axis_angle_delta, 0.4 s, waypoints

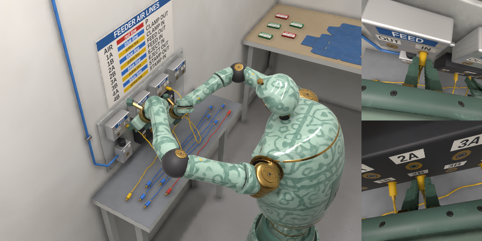R 680 -18 101, 64 -1 -77, -1 -100 0, 13. L 675 205 256, 66 -1 -75, 0 -100 1, 13. Base. Camera -121 1106 1311, 40 -64 -66, -86 -51 -3

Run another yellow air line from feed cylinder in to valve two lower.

right position: 0.2 -0.1 0.0; rotation: 0.67 0.74 -0.07 0.1; gripper: 2.4
left position: 0.2 0.1 -0.1; rotation: -0.41 0.84 0.35 0.3; gripper: 2.4
base: 0.1 0.0 0.0
